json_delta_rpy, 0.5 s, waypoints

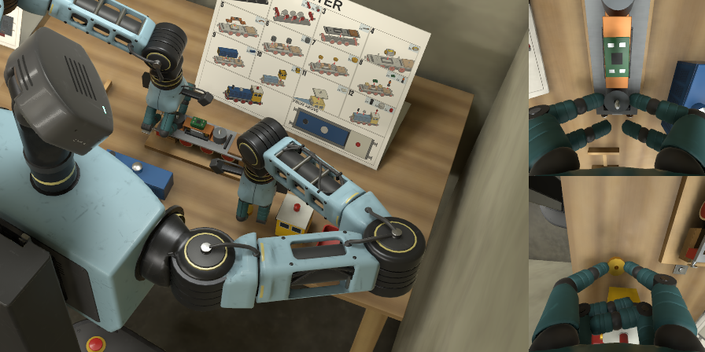R 353 -170 47, 0 0 -100, 96 27 0, 18, tips 19 -17 130, 19 16 133, -19 -19 81, -19 12 104. L 429 79 53, 0 0 -100, -99 -17 0, 26, tips 19 21 110, 19 -21 110, -19 -14 106, -19 14 106. Base. Camera -388 -540 1459, 48 24 -84, 52 -85 6

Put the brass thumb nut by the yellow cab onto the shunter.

{"right": {"position": {"x": 23.9, "y": 37.8, "z": 40.0}, "rotation": {"roll": -0.2, "pitch": 0.4, "yaw": 55.9}, "grip": 0.03, "thumb": {"thumb_x": 0.0, "thumb_y": 9.6, "thumb_z": -3.5}, "index": {"index_x": 0.0, "index_y": -16.6, "index_z": -6.2}, "middle": {"middle_x": 0.0, "middle_y": -1.4, "middle_z": 4.4}, "ring": {"ring_x": 0.0, "ring_y": 9.0, "ring_z": -13.5}}, "left": {"position": {"x": 14.5, "y": 14.6, "z": 35.0}, "rotation": {"roll": 0.3, "pitch": 0.3, "yaw": 0.7}, "grip": 0.31, "thumb": {"thumb_x": 0.0, "thumb_y": 3.5, "thumb_z": 0.5}, "index": {"index_x": 0.0, "index_y": -3.5, "index_z": 0.4}, "middle": {"middle_x": 0.0, "middle_y": -10.2, "middle_z": 3.2}, "ring": {"ring_x": 0.0, "ring_y": 10.3, "ring_z": 3.1}}, "base": {"forward": -0.1, "left": 0.0, "turn_left": 0.0}}
